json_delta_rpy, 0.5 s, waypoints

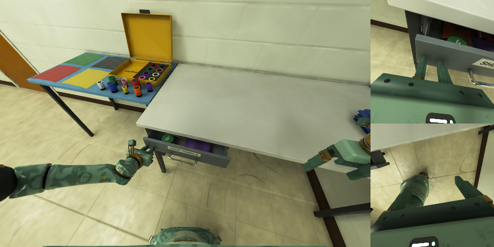R 309 -430 931, 0 0 -100, -22 -98 0, 109. L 510 186 720, 81 -22 -55, -27 -96 -1, 26. Base. Head 0 49. Camera 173 0 1300, 66 0 -75, 0 -100 0

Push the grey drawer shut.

{"right": {"position": {"x": 0.2, "y": -0.3, "z": -0.5}, "rotation": {"roll": 0.0, "pitch": 0.1, "yaw": 0.0}}, "left": {"position": {"x": 39.3, "y": -11.3, "z": 0.8}, "rotation": {"roll": 0.2, "pitch": -0.1, "yaw": 0.1}}, "base": {"forward": 0.1, "left": -0.1, "turn_left": 0.0}, "head": {"pan": -0.1, "tilt": 0.0}}
